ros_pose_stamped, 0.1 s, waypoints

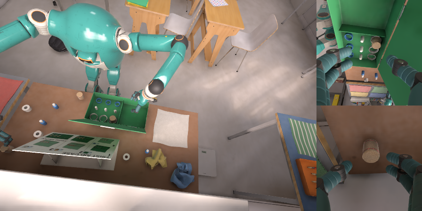R 707 -311 99, 33 -1 -94, 0 100 -1, 55, tips 0 -37 146, 12 35 147, -12 35 147. L 421 348 250, 4 -41 -91, 100 9 0, 56, tips 0 37 146, 12 -36 147, -12 -36 147. Base. Camera 790 392 1028, -45 12 -89, -11 98 18
right_pose: {position: {x: 0.7070, y: -0.3109, z: 0.0988}, orientation: {x: 0.002, y: 0.986, z: -0.005, w: 0.166}}
right_gripper: {position: 0.0554}
right_thumb: {thumb_x: 0.0000, thumb_y: -0.0370, thumb_z: 0.1456}
right_index: {index_x: 0.0115, index_y: 0.0355, index_z: 0.1465}
right_middle: {middle_x: -0.0115, middle_y: 0.0355, middle_z: 0.1465}
left_pose: {position: {x: 0.4210, y: 0.3484, z: 0.2504}, orientation: {x: 0.661, y: 0.720, z: -0.143, w: 0.156}}
left_gripper: {position: 0.0556}
left_thumb: {thumb_x: 0.0000, thumb_y: 0.0368, thumb_z: 0.1457}
left_index: {index_x: 0.0115, index_y: -0.0360, index_z: 0.1466}
left_middle: {middle_x: -0.0115, middle_y: -0.0358, middle_z: 0.1465}
base: {forward: 0.0000, left: 0.0000, turn_left: 0.000}

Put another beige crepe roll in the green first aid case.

right_pose: {position: {x: 0.7213, y: -0.3101, z: 0.0732}, orientation: {x: 0.001, y: 0.986, z: -0.006, w: 0.165}}
right_gripper: {position: 0.0550}
right_thumb: {thumb_x: 0.0000, thumb_y: -0.0374, thumb_z: 0.1457}
right_index: {index_x: 0.0115, index_y: 0.0351, index_z: 0.1465}
right_middle: {middle_x: -0.0115, middle_y: 0.0351, middle_z: 0.1465}
left_pose: {position: {x: 0.4211, y: 0.3486, z: 0.2498}, orientation: {x: 0.660, y: 0.720, z: -0.145, w: 0.158}}
left_thumb: {thumb_x: 0.0000, thumb_y: 0.0370, thumb_z: 0.1457}
left_index: {index_x: 0.0115, index_y: -0.0363, index_z: 0.1467}
left_middle: {middle_x: -0.0115, middle_y: -0.0356, middle_z: 0.1466}
base: {forward: -0.0005, left: 0.0005, turn_left: 0.000}
